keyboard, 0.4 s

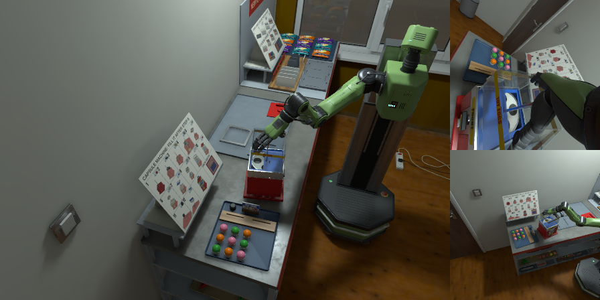R 181 937 1063, -16 96 22, -77 2 -63, 96, tips 16 -29 112, 21 130 107, 5 131 108, -9 131 104. Base. Camera 1210, -1 67 74, 100 2 0

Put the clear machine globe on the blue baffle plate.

> d5 f1 s5
